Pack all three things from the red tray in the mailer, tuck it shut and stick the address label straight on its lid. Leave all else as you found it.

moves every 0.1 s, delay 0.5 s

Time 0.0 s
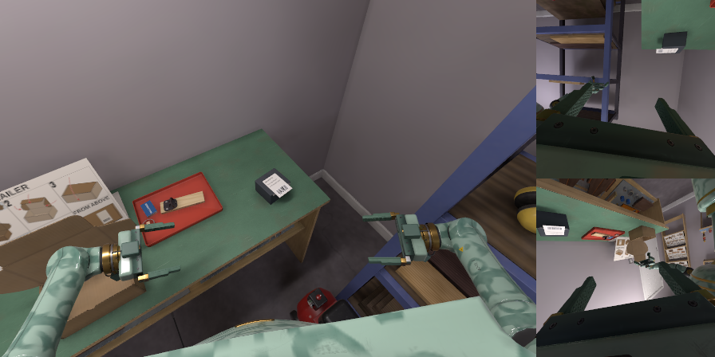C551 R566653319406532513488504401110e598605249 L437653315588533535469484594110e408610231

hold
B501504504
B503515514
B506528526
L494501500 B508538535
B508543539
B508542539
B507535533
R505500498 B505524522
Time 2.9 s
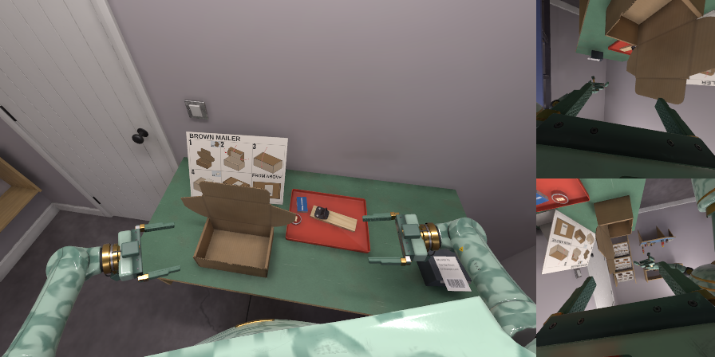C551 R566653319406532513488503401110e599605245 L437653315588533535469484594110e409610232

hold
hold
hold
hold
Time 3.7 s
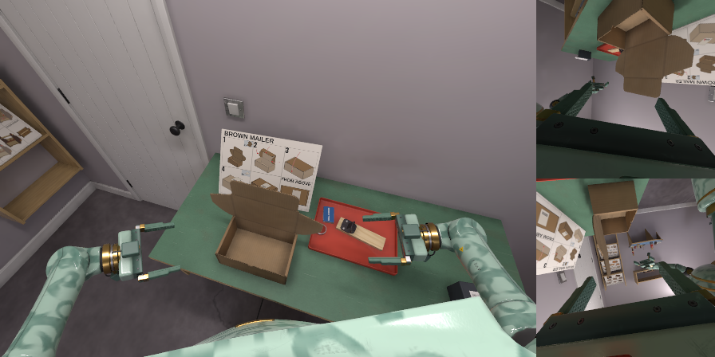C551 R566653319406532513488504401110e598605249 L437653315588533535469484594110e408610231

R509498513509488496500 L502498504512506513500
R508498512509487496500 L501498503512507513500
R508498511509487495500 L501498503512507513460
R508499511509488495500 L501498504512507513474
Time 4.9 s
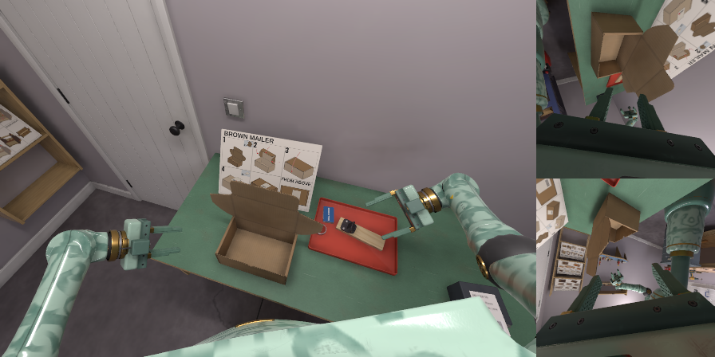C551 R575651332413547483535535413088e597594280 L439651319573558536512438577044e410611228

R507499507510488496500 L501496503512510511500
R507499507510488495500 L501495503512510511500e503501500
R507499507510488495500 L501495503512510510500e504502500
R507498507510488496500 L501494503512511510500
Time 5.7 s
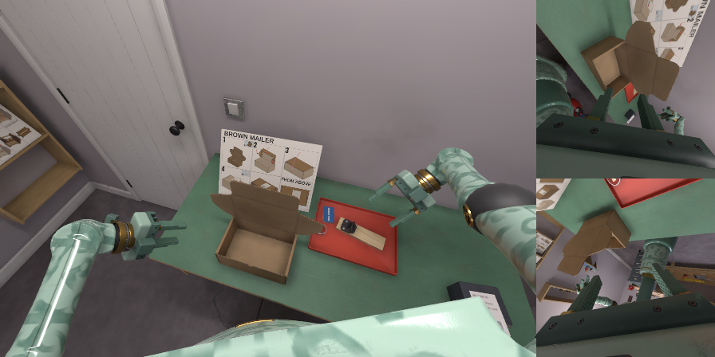C551 R581651339429564471567550445088e592581297 L440648322562568540553427543044e412611228

R506498506510489497500 L500492503512512508500
R506498505510488497500 L500491503512513507500
R505497506510488496500 L499490504512513507500e498499504
R505497505509488496500 L499490505512513506500
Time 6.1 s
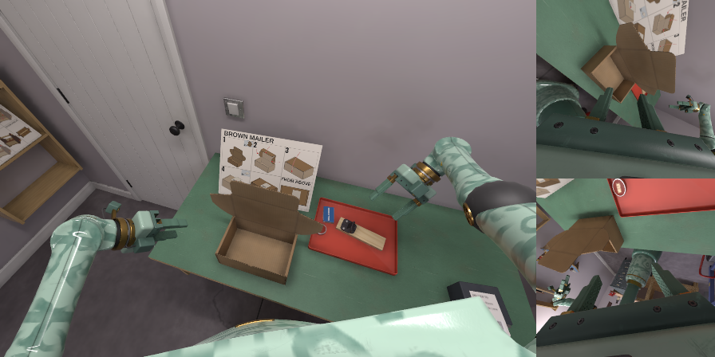C551 R584650341437571469577552463088e592581297 L440646323559569542567429522044e411611228

R506497505509488497500 L499489504512514506500
R506496505510488496500 L499488504512514506500
R506496505510488496500 L498487504512514505500
R506496504510488497500 L498487504511514505500
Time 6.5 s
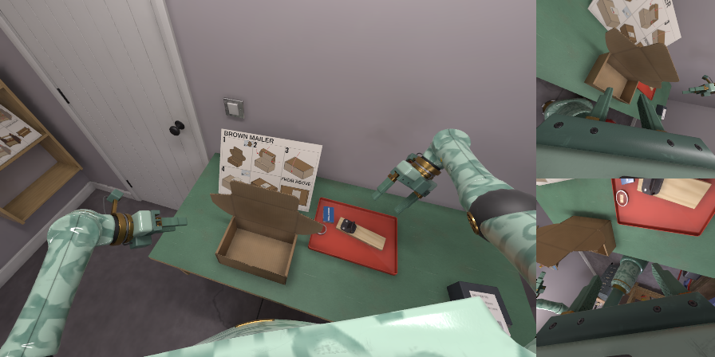C551 R587649344448580471585551488088e594583295 L440642325559569543578438493044e409610229

R505495505510488497500 L497486505511514505500
R505494505509489496500 L496485505511514504500
R506494504509488496500 L495484505511514504500e494495511
R505493504510488496500 L495482506511515504500e495495513
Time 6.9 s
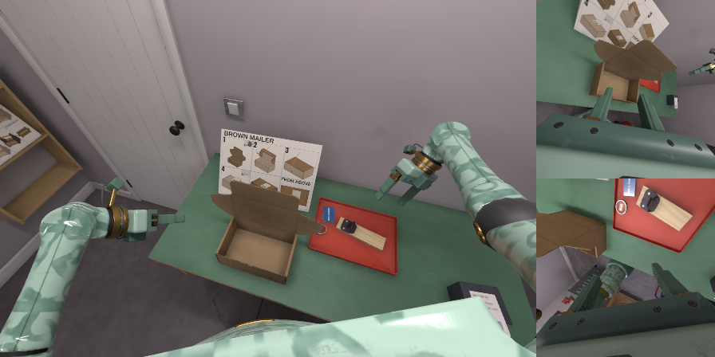C551 R589648346458587475588546511088e596585292 L440637327562566543579448466044e408609231

R506492504510488497500 L495481507511515504500e492493515
R506491504509488497500 L494480508511515504500e489490517
R506491503509488496500 L492478508510515504500e488488519
R505489503510488496500 L490475509509516504500e488485522
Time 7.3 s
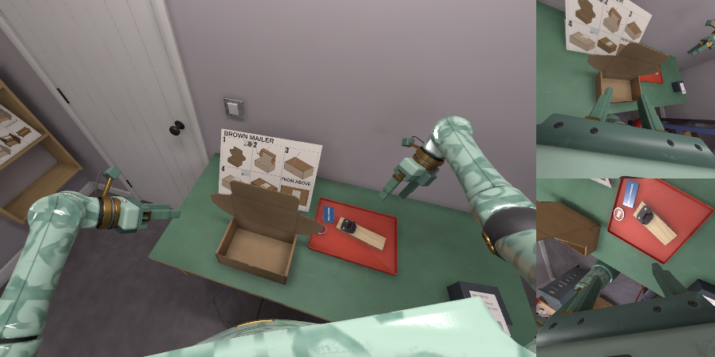C551 R592646349467592481587538532088e598586288 L438631329566563540572462442044e404607235

R506487502509488497500 L488472511509516504500
R506485502509488497500 L488470512508517504500
R506484501509488497500 L486468513506517505500
R506483500509488497500 L484465514506517506500
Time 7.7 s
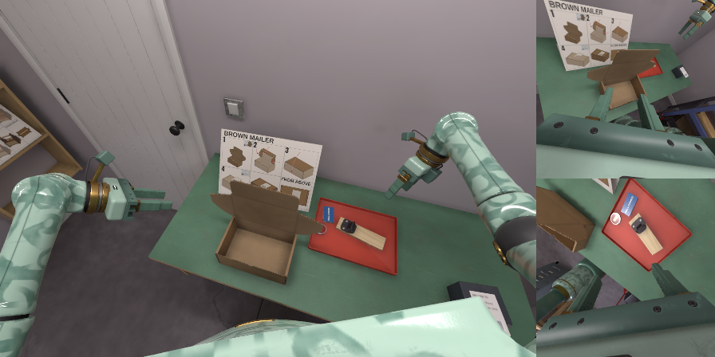C551 R594642351475596489581527552088e601587284 L436623333571561535558477422044e400604242

R506481500510488497500 L482463515505517506500
R506481499509488497500 L483465515504516506500
R504487499505492498500 L488478509502510504500
L496492503
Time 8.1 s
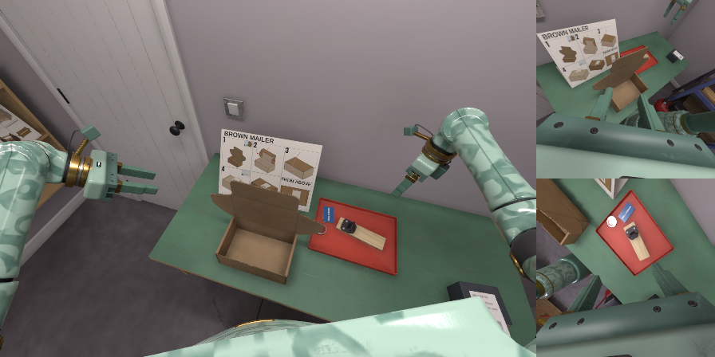C551 R597638352481598498573515567088e605587280 L432613337574561526541489409044e395597253

hold
hold
hold
hold
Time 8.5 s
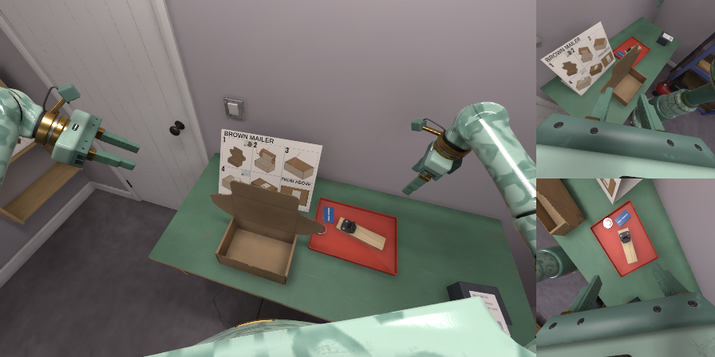C551 R600629351486599510558500581088e610586274 L424596344574567511515500401044e390582268

B500500504
B500499512
B500498517
B500498512
hold
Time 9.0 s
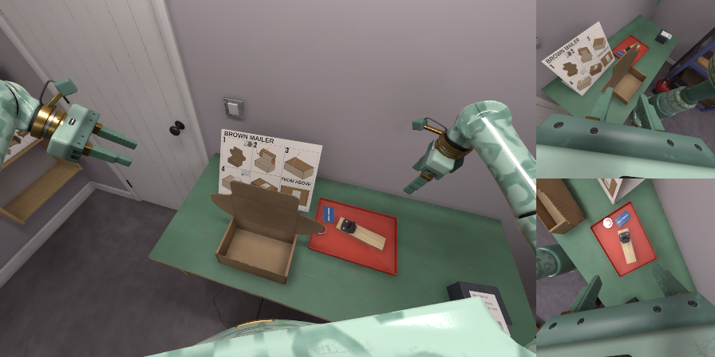C551 R600629352486599510558500582088e611585274 L424596344573567510514500401044e390579270

hold
hold
hold
hold
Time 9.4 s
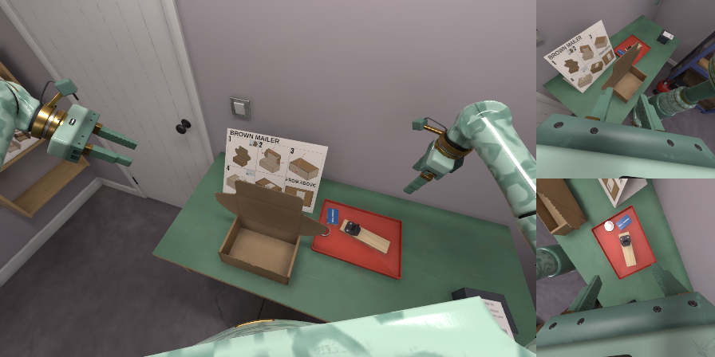C551 R600629352486599510558500582088e611585273 L424596344573567510514500401044e390579270

R500501500 L500501499
R500505500e505499500 L500505499e496502499
R500509499e509501499 L500509500e493504498
R500513499e509505499 L500513500e493509498
R500517499e507509500 L500517500e495513498
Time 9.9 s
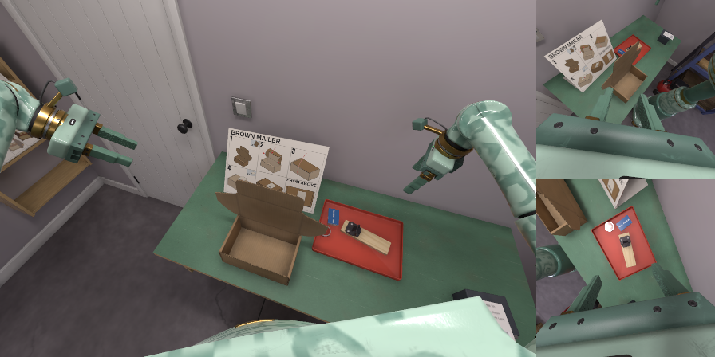C551 R600629351486599510558500582088e611585274 L424596344573567510514500401044e390579270

R500521499e506512500 L500521499e496516498
R500525500e505514500 L499524500e497518498
R500524500e504516500 L500524500e497519499
R500522500e503517500 L500522500e497519499
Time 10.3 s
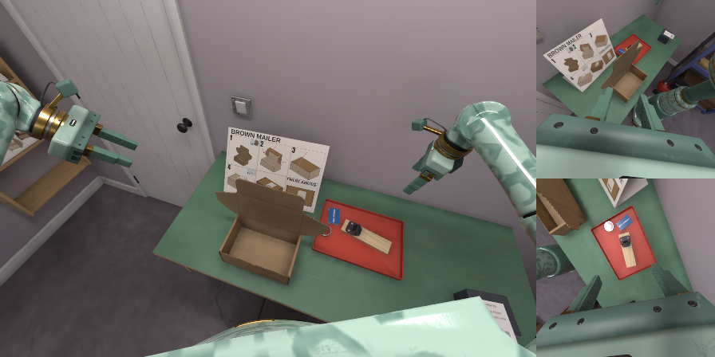C551 R600629352486599510558500582088e613584274 L424596344573567510514500401044e389579269

R500520499e503516500 L500521499e498519499
R500518499e503515500 L500519499e498518499
R500519499e503516500 L500519499e498518499
R500519500e503517501 L500519499e498518500
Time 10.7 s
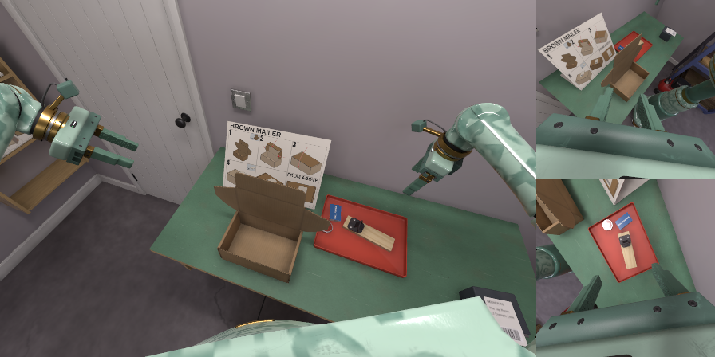C551 R600630351486599510558500582088e615581274 L424597344574567510514500401044e387577268

R500520500e502517501 L500520500e498519500
R500519500e502517500 L500519500e498519500
R500521499e502517500 L500520499e498520500
R500521499e502517500 L500520499e498520500
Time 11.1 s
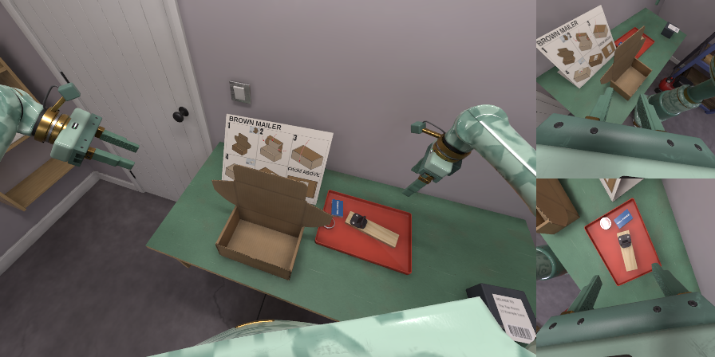C551 R600631351486599510558500582088e617579273 L424598344573567510514500401044e386576268

R500521499e502518501 L500521500e498520500
R500521500e502518501 L500522500e498520500
R500520500e502518501 L500521500e498520500
R500520500e502518501 L500520499e498520500
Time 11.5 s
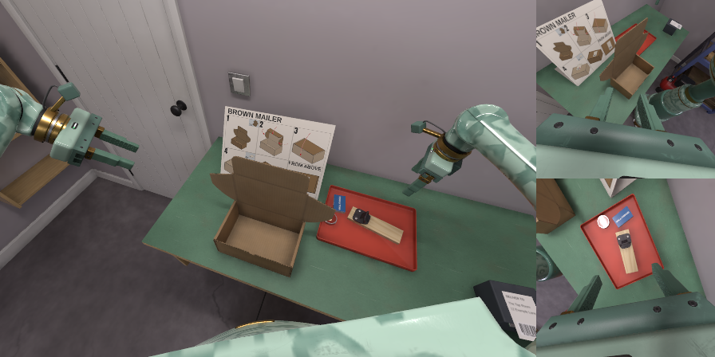C551 R600630351486599510558500582088e618577273 L424597344573567510514500401044e385575268

R500521499e502518501 L500520499e498520500
R500521499e502518501 L499521499e498520500
R500521499e502517501 L499521500e498520500
R500520500e502517501 L500520500e498520500
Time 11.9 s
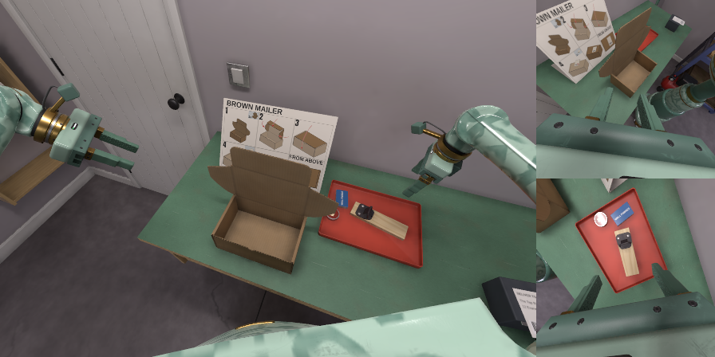C551 R600631351486599510558500582088e619576273 L424598344573567510514500401044e384575267

R500520500e502517501 L500520500e498520500
R500520499e502517501 L500520499e498519500
R500518499e503516501 L500518499e497518500
R500519499e503516501 L500520499e497519500
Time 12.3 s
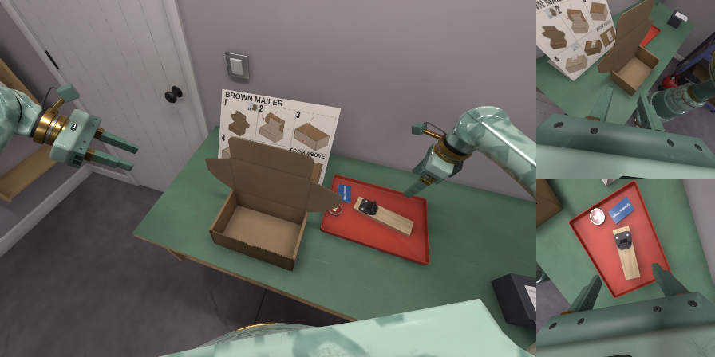C551 R600631350486599510558500582088e620576273 L424598343573567510514500401044e384576266

R500519500e503516501 L500520500e497519500
R500518500e503515502 L500518500e497519500
R501514500e504513501 L500513500e496517501
R500508499e504508501 L500508499e497511500
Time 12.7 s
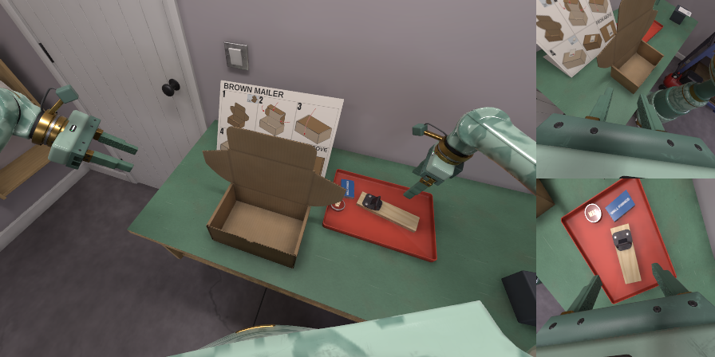C551 R600631349486599510558500582088e621573272 L424598342573567511514500401044e383574265

R500504499e502502501 L500504499e498504500
Re501498501 L500501499
hold
hold
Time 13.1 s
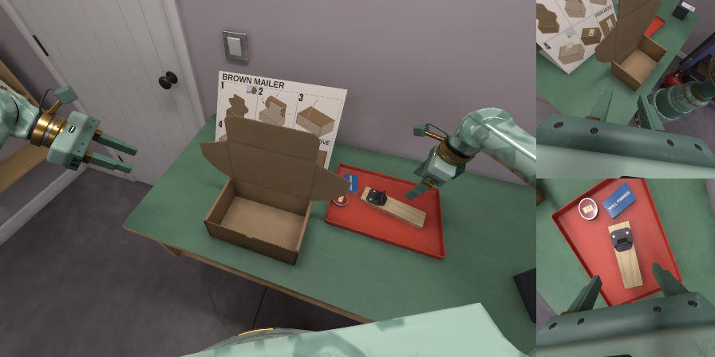C551 R600630348486599510558500582088e622571271 L424597341573567511514500401044e382573264

R499503500
R499518500
R499535500500499500500
R499541501500498500500
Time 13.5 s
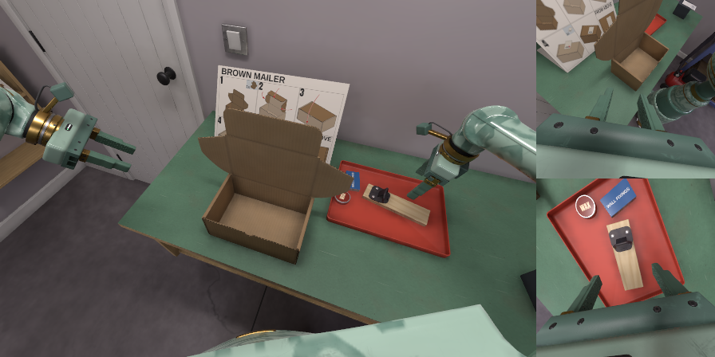C551 R601629347486599510558500582088e624569271 L424595340573567511514500401044e381572264

R499537501
R499531500
R499525500
R499523500
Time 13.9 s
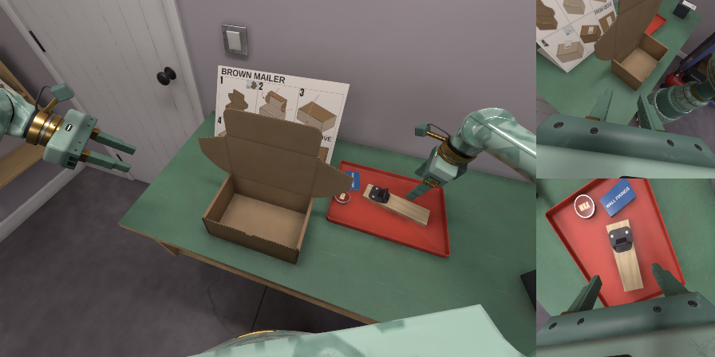C551 R600630348486599510558500582088e623570271 L424595340573567511514500401044e381572264

R499520501
R499512501
hold
R500500499
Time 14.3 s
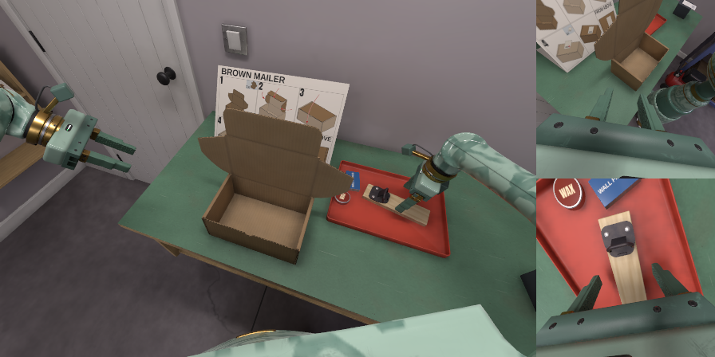C551 R600648348486599509556501583088e617578272 L424596340573567511514500401044e381572263

hold
R501500500500500500460
R501500500500500500460
R500499500500500500460
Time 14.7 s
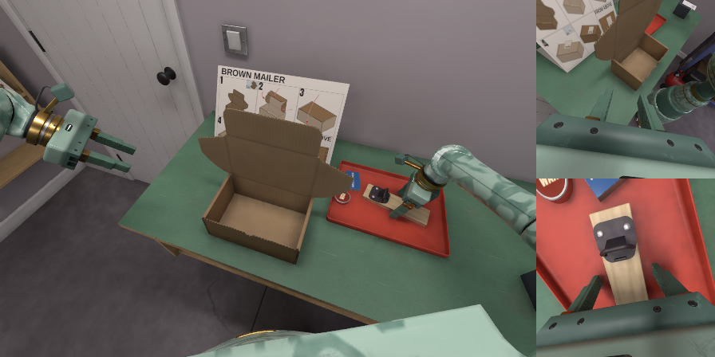C551 R599656348486599509556500583088e614582273 L424596340573567511514500401044e381572264

R500499500500500500490
R499496499500500500490
R498477497500500500490
R495460493
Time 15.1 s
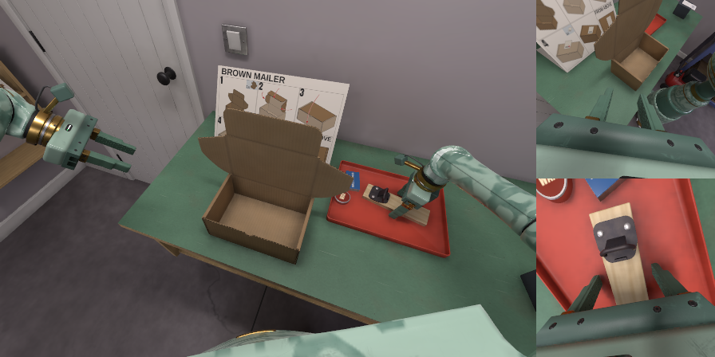C551 R599656348486599509556500583073e614582273 L424596340573567511514500401044e381572264

R485468479500499499500
R474487464499499498500
R468500456499500498500
R466503455498500498500
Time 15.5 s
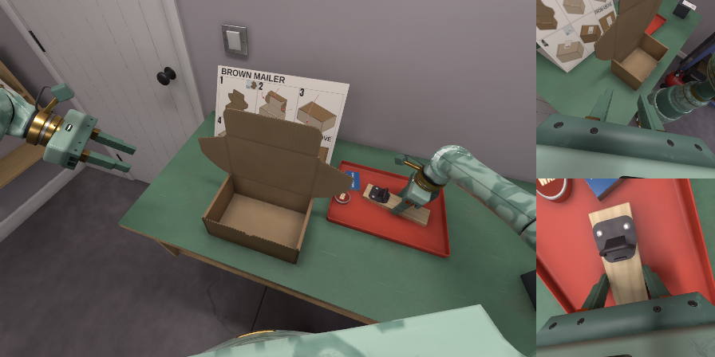C551 R599656348486599509556500583058e614582273 L424596340573567510514500401044e381572264

R464500457498499499500
R462495459498498500500
R461487462498498502500
R459479466498498503500e501501497
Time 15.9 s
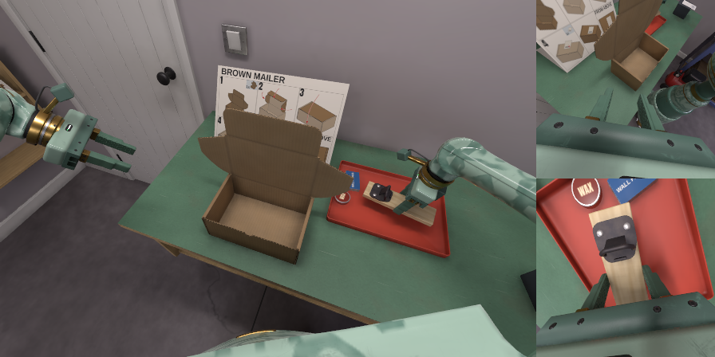C551 R593644340489599510556498583058e622575267 L424596340573567510514500401044e381572264

R459473472497498504500
R458469478497498505500
R455469486499497505500
R452472493500496505500
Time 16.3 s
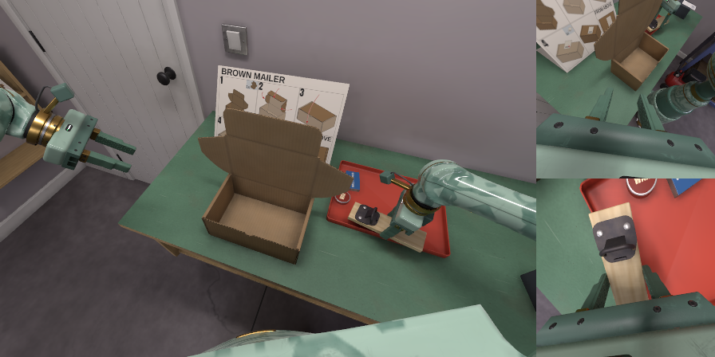C551 R578645323491599508555498583058e625572262 L424596340573567510514500401044e381572264

R450479503501496503500
R449486512502496501500
R450493521504496499500
R452498527506496498500
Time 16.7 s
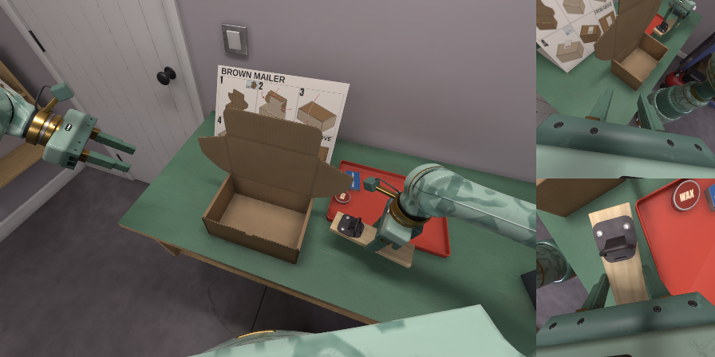C551 R561634311486599505553503585058e625572263 L424595340573567510514500401044e381572264

R454501529506496498500e451518528
R455501529506497498500e450515525
R455501530506497498500e450510523
R454502530506496498500
